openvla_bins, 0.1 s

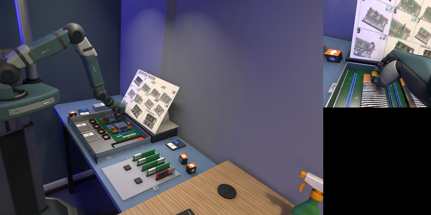R -282 45 1460, -15 67 72, 97 -4 24, 9, tips 12 31 123, 16 65 126, 6 45 63. Base. Camera 1548, 9 -91 -40

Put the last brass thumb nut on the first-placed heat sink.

128 124 126 128 128 128 39 128 127 128 128 128 128 128 128 128 128 128 128
